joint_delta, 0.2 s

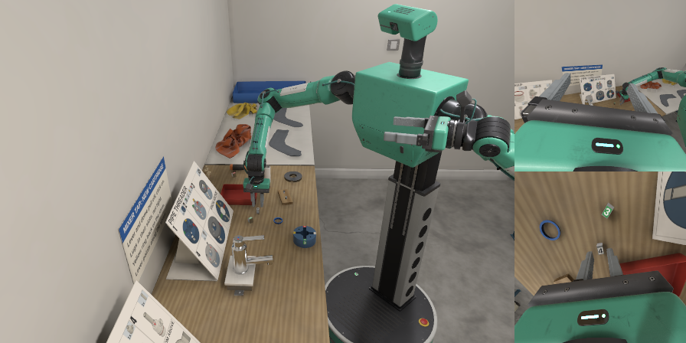R joints 37 68 -70 109 63 -68 -3, 442 -396 903, 0 1 -100, 70 -71 -1, 26. L joints 37 70 -5 126 -54 44 -27, 481 241 1491, 42 -91 -7, -91 -41 -7, 110. Torso joints 822. Base. Camera 1274 736 1899, -51 -69 -51, -79 61 -4

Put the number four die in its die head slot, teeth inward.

R489486494481482514498498 B500500500
